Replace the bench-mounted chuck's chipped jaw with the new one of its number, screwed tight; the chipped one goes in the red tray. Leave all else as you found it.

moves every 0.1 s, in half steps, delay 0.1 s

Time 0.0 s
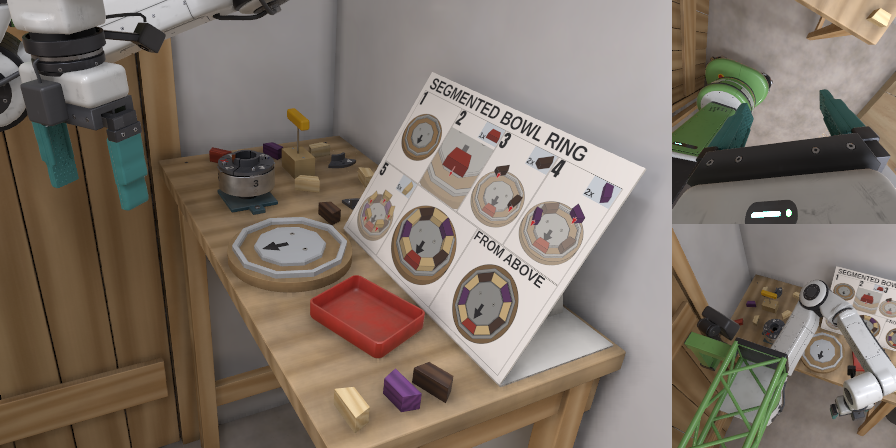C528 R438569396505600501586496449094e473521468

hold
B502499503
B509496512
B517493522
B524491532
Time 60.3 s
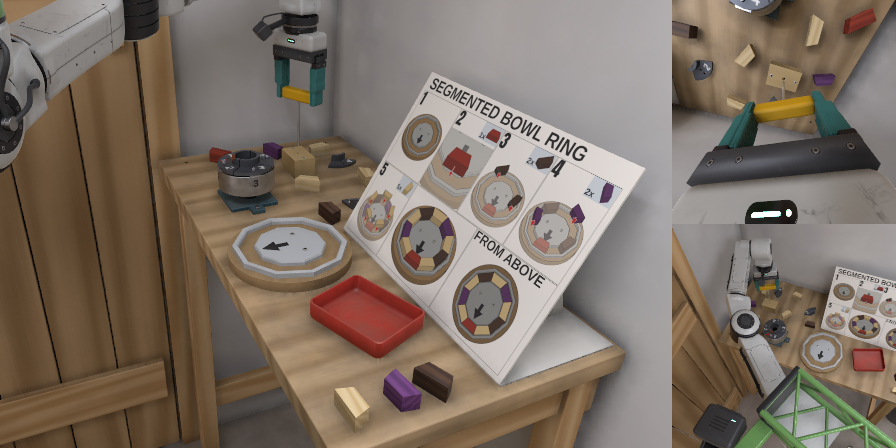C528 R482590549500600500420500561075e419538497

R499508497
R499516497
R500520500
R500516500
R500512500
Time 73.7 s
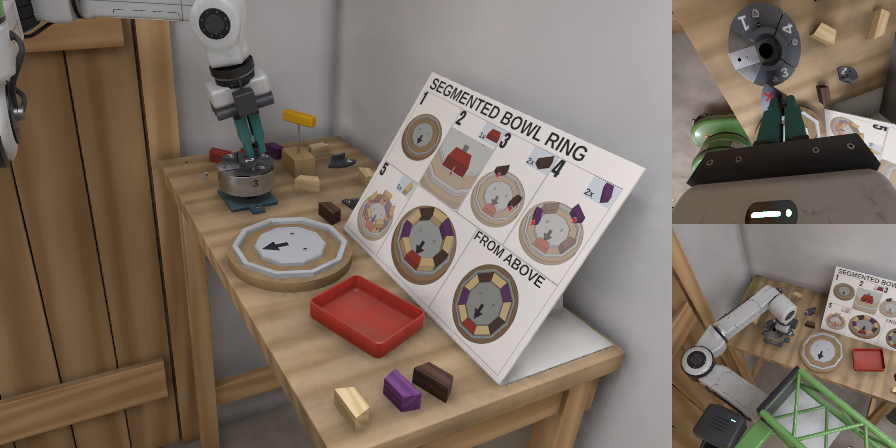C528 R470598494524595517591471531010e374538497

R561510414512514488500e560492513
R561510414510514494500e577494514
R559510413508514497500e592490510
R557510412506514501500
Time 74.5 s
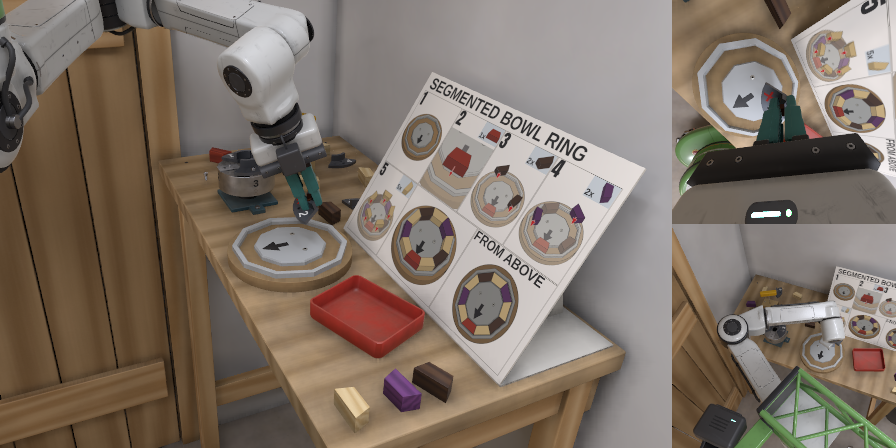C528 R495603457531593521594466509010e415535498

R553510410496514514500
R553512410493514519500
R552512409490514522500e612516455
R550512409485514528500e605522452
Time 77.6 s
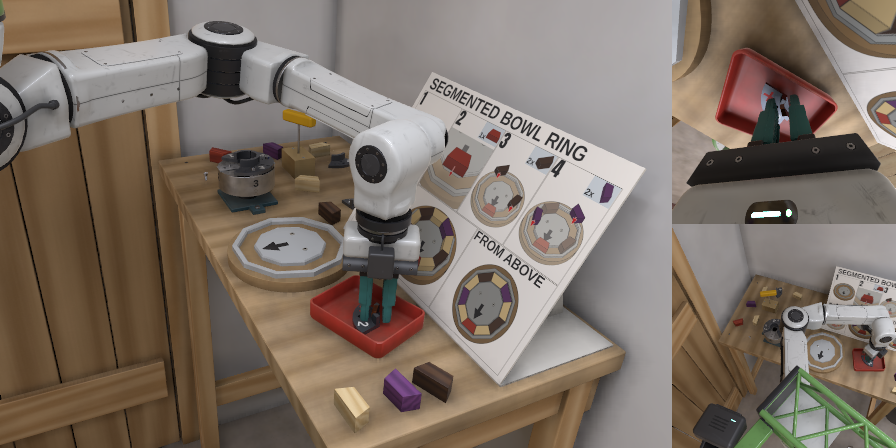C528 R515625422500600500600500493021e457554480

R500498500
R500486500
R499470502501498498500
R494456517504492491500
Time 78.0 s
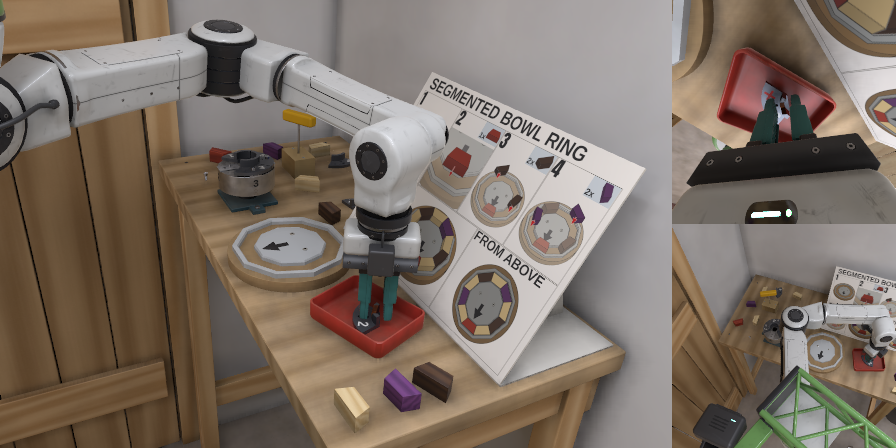C528 R515622422501600500600499493021e457553480

R486452540509484482500e458454529
R475462568512470470500e428452545
R466478590512458461500e404466554
R463488602507452461500e389482556
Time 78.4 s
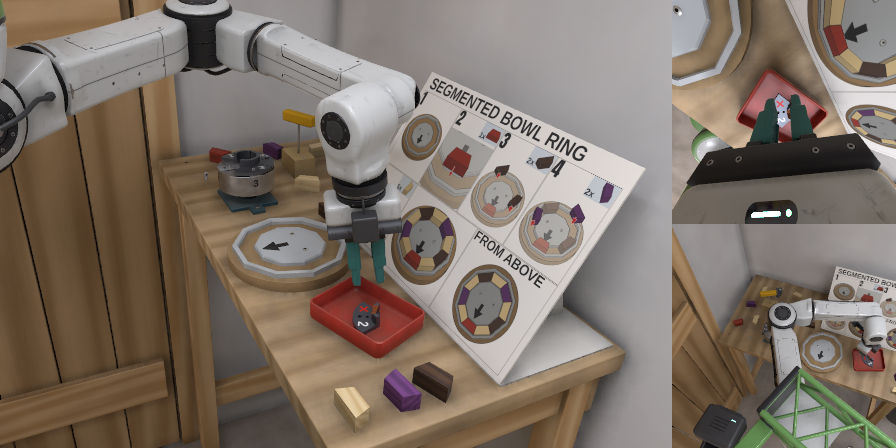C528 R510615436520597510597479513021e442544489

R467490602501454465500e389494547
R473490600495454473500e396502537
R477490600492454481500
R485490601486456487500
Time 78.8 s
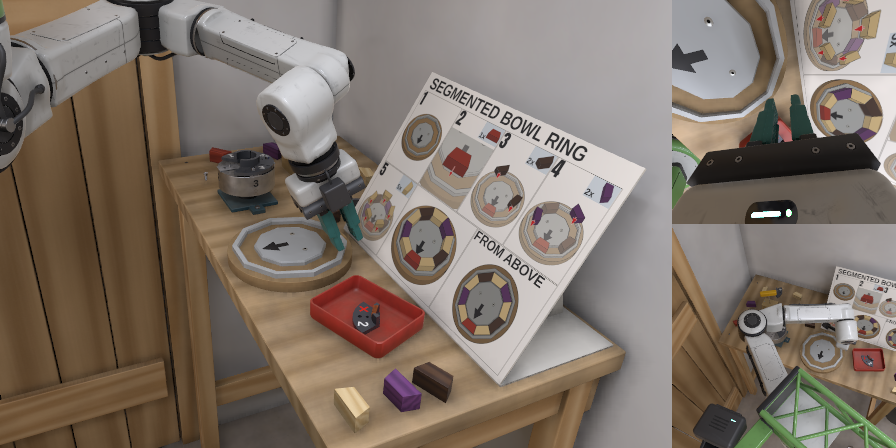C528 R504613457535592517580461545021e420544498

R492490602485456491500
R501490600482456496500e452512508
R508492599480456500500
R515492600479454508500
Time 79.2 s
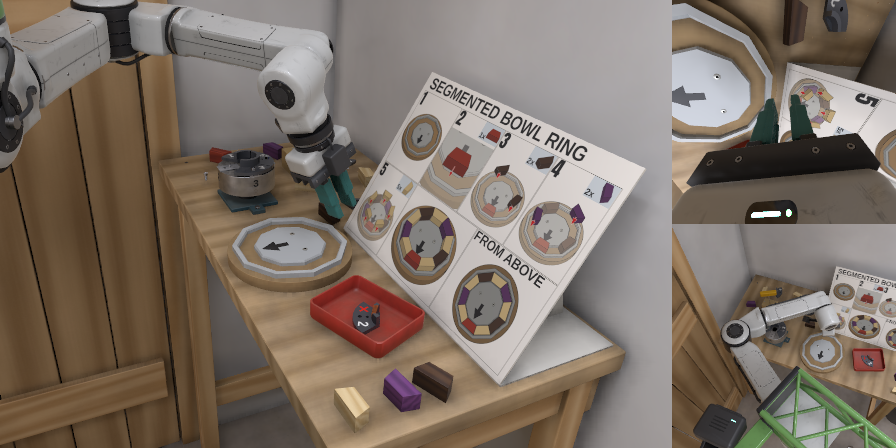C528 R505611479533593516559466573021e409548500

R519494600477454516500
R524494593475456524500
R524496589476456528500e578498486
R521500572480464528500e582492481
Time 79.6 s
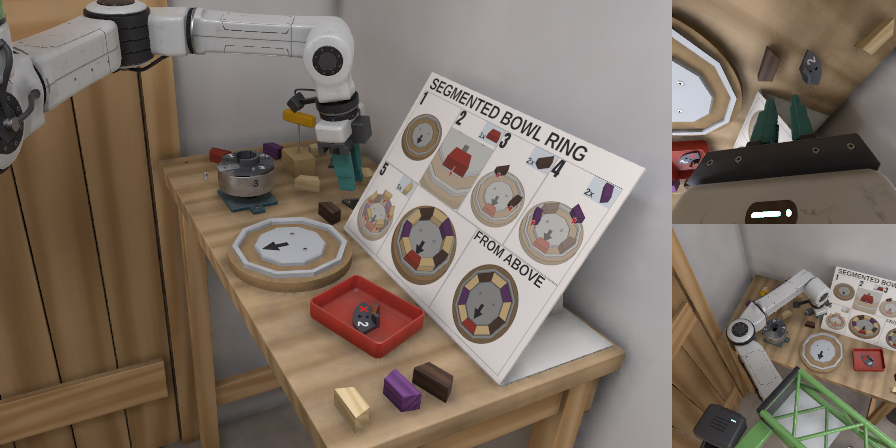C528 R509610499513599506534489593021e419550499

R516508554486474524500
R510518531492484516500
R503520512497492507500
R500514504
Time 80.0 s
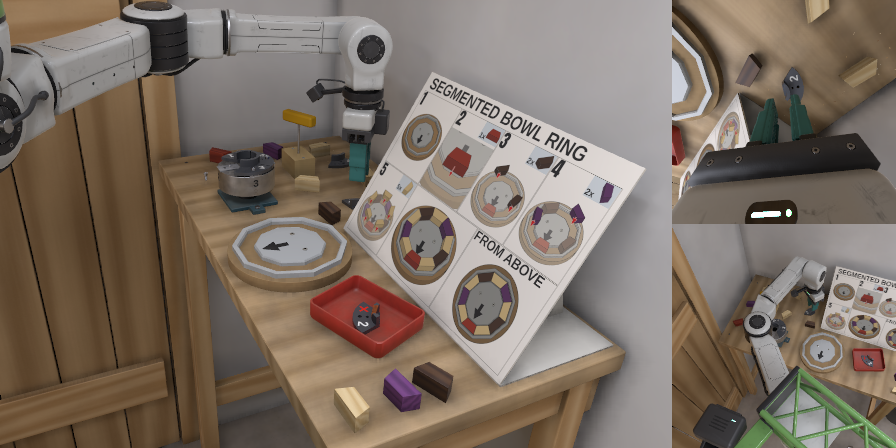C528 R512613507500600499522501598021e430551495

R499508502
hold
hold
hold
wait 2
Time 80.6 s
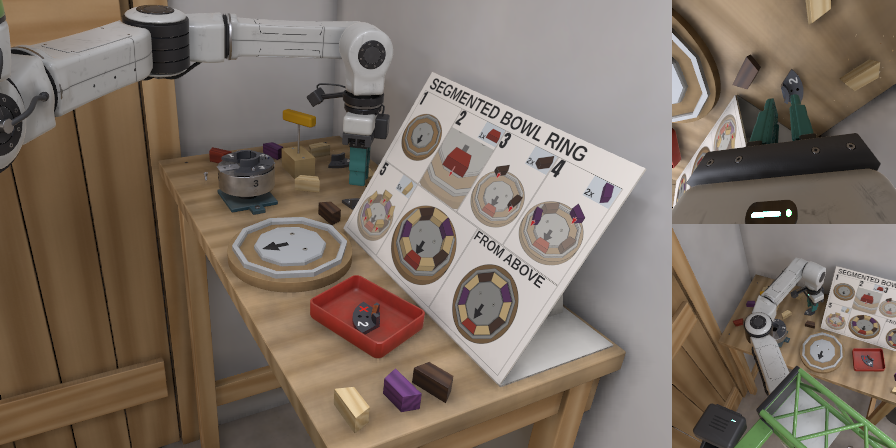C528 R512614507500600500522500598021e430552495

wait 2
R501500498
R501504498
R504514502500498500500
R505524503500496500500
R504534502500496500500
R501540498
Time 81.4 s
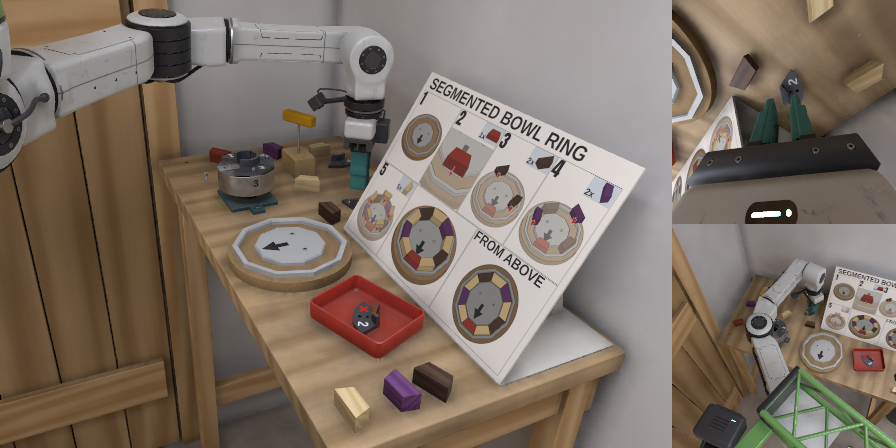C528 R512617507500600500520500598021e431554495

R501538498
R500530500
R500518500
R500512500
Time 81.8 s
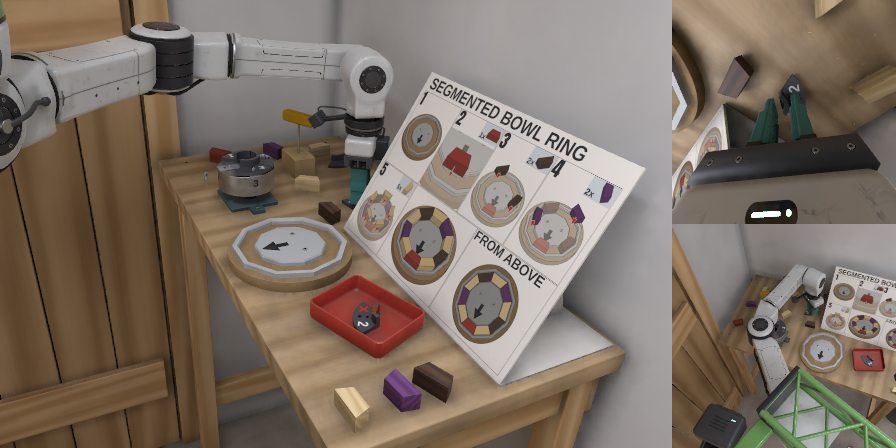C528 R512625507500600500520500598021e431559495

hold
R500502500
R500500500500500500479
hold
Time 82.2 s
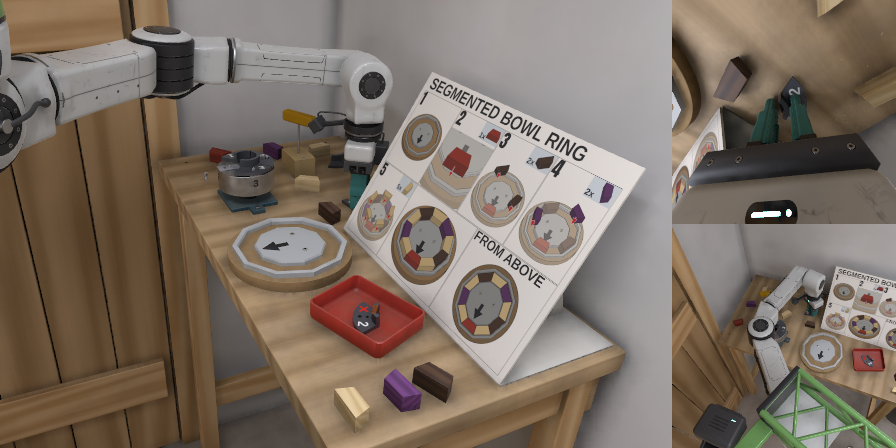C528 R512626507500600500520500598021e431559495

hold
hold
hold
hold
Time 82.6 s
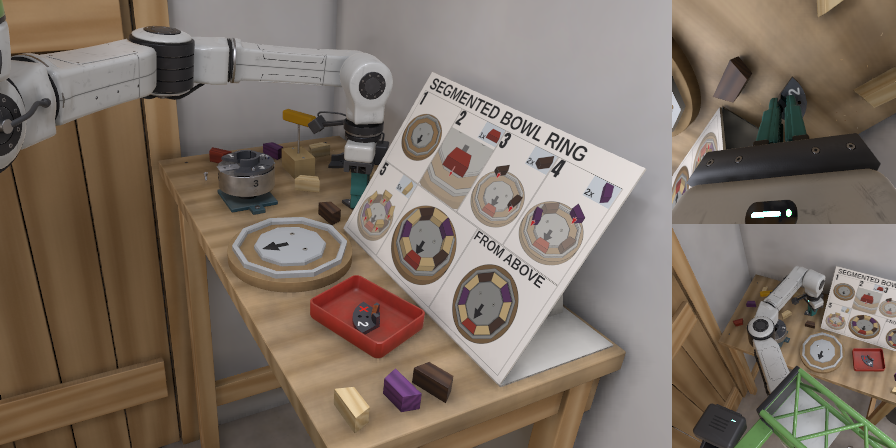C528 R512626507500600500520500598010e431559495

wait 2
R496476500503496499500e489478504
R490454502507486494500
R472444507518464480500
R452448513527440466500
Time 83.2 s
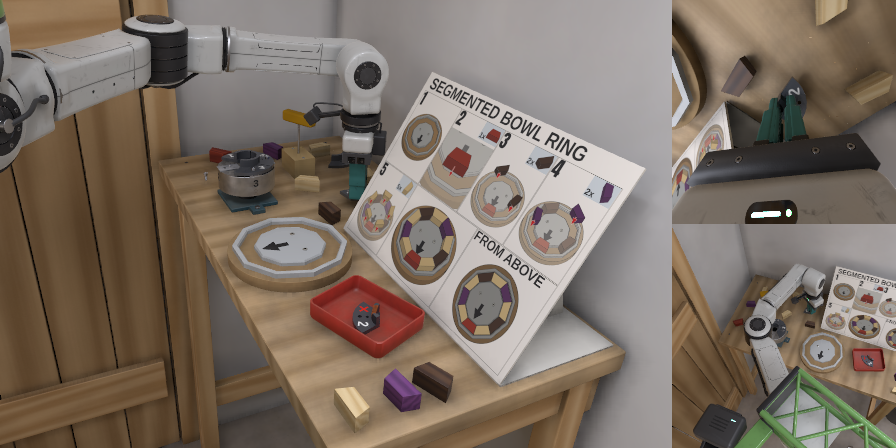C528 R510619508506600507507492599010e424554497

R439446513523428460500e383456522
R437446512514424460500
R433448510504424464500
R430448509496424467500e410480499
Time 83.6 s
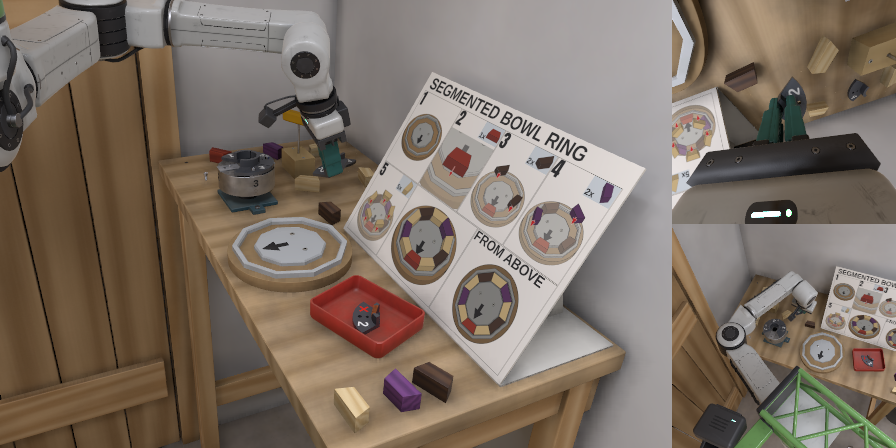C528 R496608511524593528451487586010e400546501

R429450506488424470500e418482495
R429452506482426474500e422488492
R429452506475426477500e430486489
R428452503473426483500
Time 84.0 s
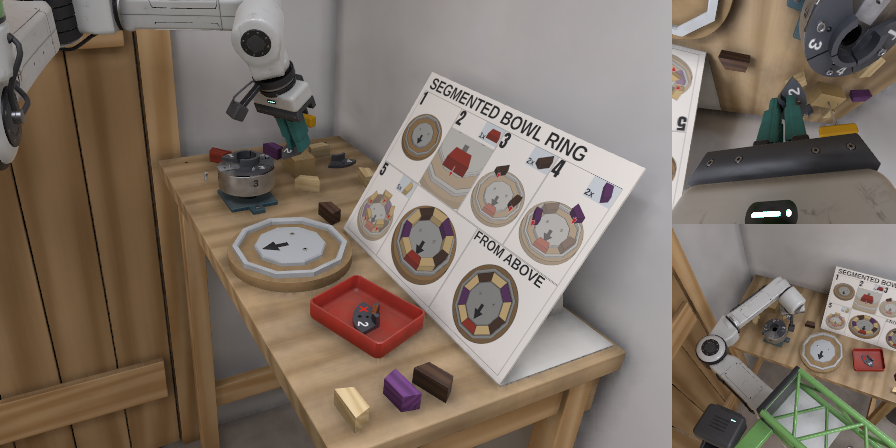C528 R481597513526592531412509547010e383543499

R427454501469424490500
R427458501464426496500
R431470501463430504500e477484492
R439486498464438512500e489486495
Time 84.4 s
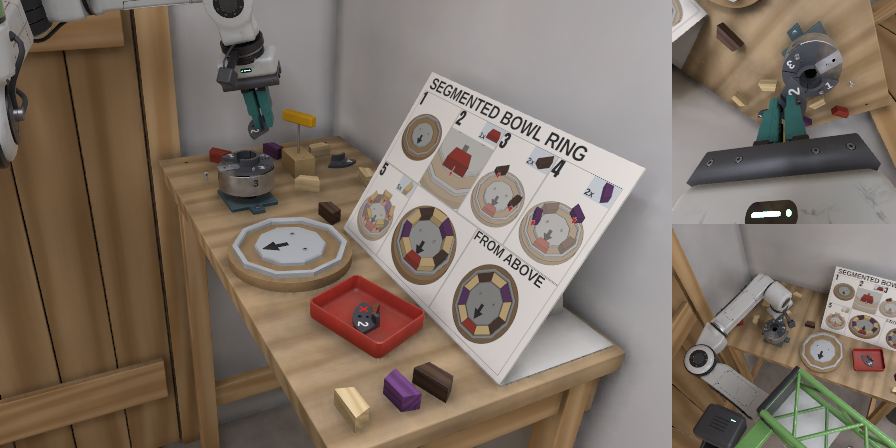C528 R465589513516597519402517492010e374540497

R449510496468448516500e500498500
R460530496473460516500e501512503
R474546499481474511500e503518504
R485552499489484508500e505524504
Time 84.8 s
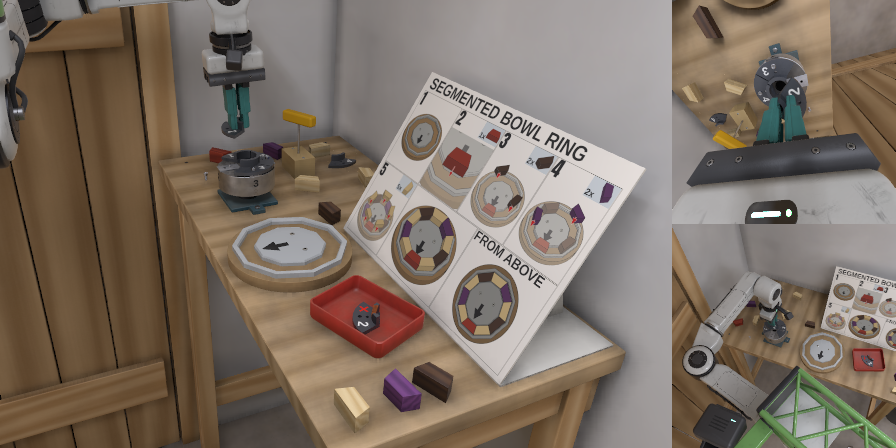C528 R457593513503600503408504462010e374540497

R492544498496492505500
R496532498
R498516499
R500508500500500500500
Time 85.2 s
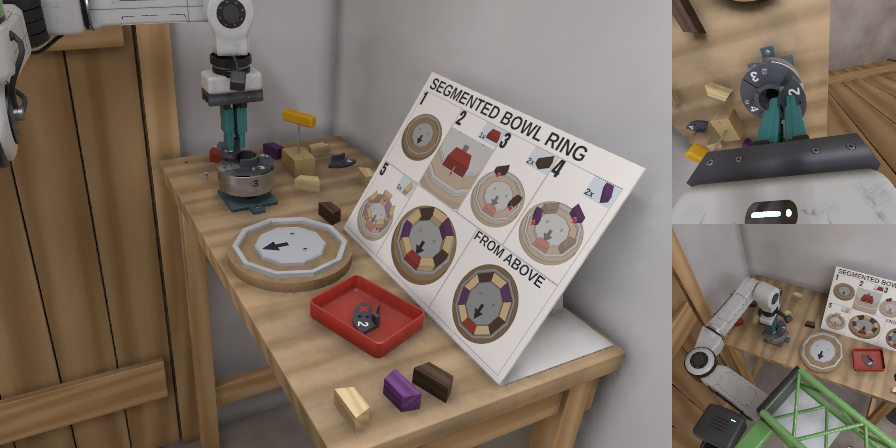C528 R455602512500600500410500457010e374546498

hold
hold
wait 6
R501506498
R501516498500498500500
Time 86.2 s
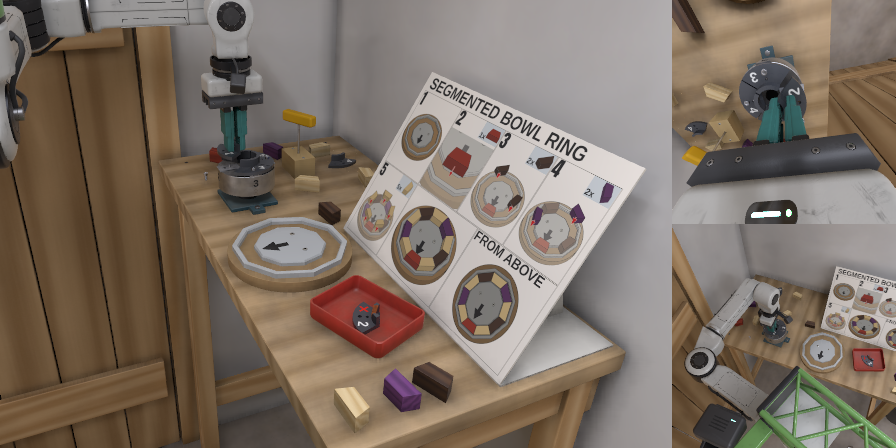C528 R455603512500600500410500457010e374546498

R499522497
R499522497
R501520498
R500516500
